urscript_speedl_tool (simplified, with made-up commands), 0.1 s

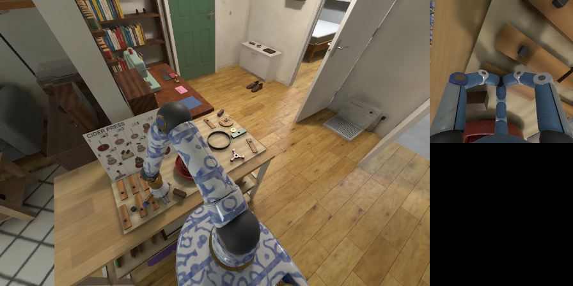R -267 832 345, 0 100 1, -55 -1 83, 9, tips 0 -12 131, 10 6 131, -11 6 131. Base. Camera 853, 0 75 66, 100 0 0

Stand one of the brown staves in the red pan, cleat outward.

speedl(in_tool([-0.001, 0.000, -0.090, 0.00, 0.00, 0.00]), a=5)
rq_move(255)
set_thumb([0.000, 0.000, 0.000])
set_index([0.000, 0.000, 0.000])
set_middle([0.000, 0.000, 0.000])
set_base([0.000, 0.000, 0.00])
